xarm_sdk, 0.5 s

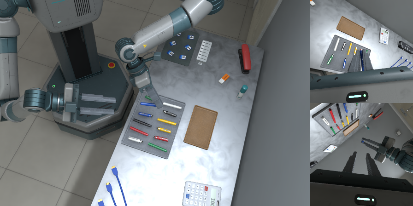R 587 -23 252, 38 90 -21, -51 40 76, 35. L 625 153 200, 52 27 -81, 85 -30 44, 11. Camera 1089 -159 1263, -39 25 -89, 44 90 6
right.set_servo_cartesian([586.8, -23.1, 252.2, 105.8, 38.0, 166.7])
right.set_gripper_position(235)
left.set_servo_cartesian([625.1, 152.9, 199.7, 151.7, -22.5, 82.2])
left.set_gripper_position(74)

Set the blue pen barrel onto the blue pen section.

right.set_servo_cartesian([593.9, 51.9, 232.7, 107.3, 29.1, 163.6])
right.set_gripper_position(212)
left.set_servo_cartesian([629.9, 141.0, 217.0, 149.3, -19.9, 84.9])
left.set_gripper_position(41)
